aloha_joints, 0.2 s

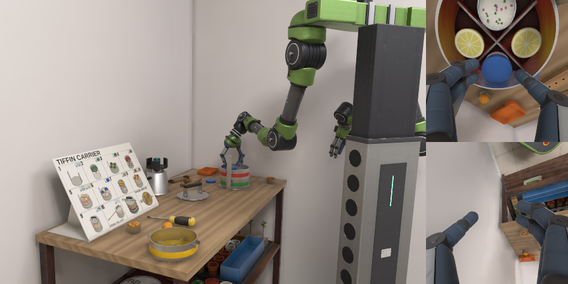R joints -35 -27 143 -46 -101 -94, 324 -159 1011, 25 7 -97, -48 87 -6, 56, tips 0 -37 145, 12 36 146, -12 36 147. L joints 1 16 88 -38 -94 -102, 583 298 934, 6 -2 -100, 10 100 -2, 53, tips 0 35 145, 12 -34 147, -12 -35 147. Torso joints 719. Base. Camera -1168 1070 1342, 92 -35 -15, -35 -94 2
[0.024, 0.280, 1.540, -0.671, -1.639, -1.779, 0.42, 0.000, 0.035, 0.145, 0.012, -0.034, 0.147, -0.012, -0.035, 0.147, -0.618, -0.474, 2.490, -0.805, -1.770, -1.643, 0.44, 0.000, -0.037, 0.145, 0.012, 0.036, 0.146, -0.012, 0.036, 0.147, 0.719, 0.000, 0.000, 0.000]

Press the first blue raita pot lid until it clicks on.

[0.024, 0.281, 1.541, -0.671, -1.641, -1.781, 0.42, 0.000, 0.035, 0.145, 0.012, -0.034, 0.147, -0.012, -0.035, 0.147, -0.618, -0.474, 2.490, -0.805, -1.770, -1.643, 0.44, 0.000, -0.037, 0.145, 0.012, 0.036, 0.147, -0.012, 0.036, 0.147, 0.719, 0.000, 0.000, 0.000]
